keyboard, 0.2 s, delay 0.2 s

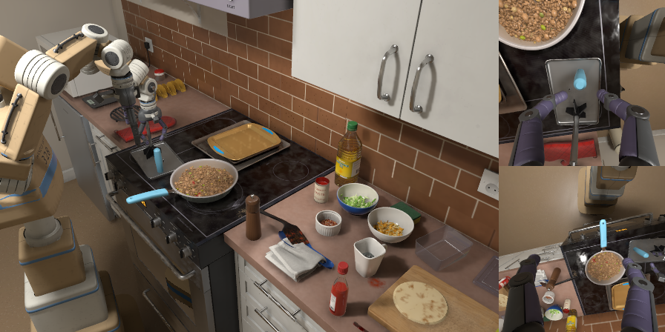R -369 622 1136, 0 100 0, -41 0 91, 126, tips 0 -74 146, 0 74 147. L -411 871 1508, -1 100 0, -85 -1 -52, 45, tips 0 31 146, 0 -30 146. Base. Camera 1946, -2 56 83, 100 3 0

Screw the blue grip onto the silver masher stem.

L> f19 w1 x5 thumb 0 -4 0 index 0 5 0
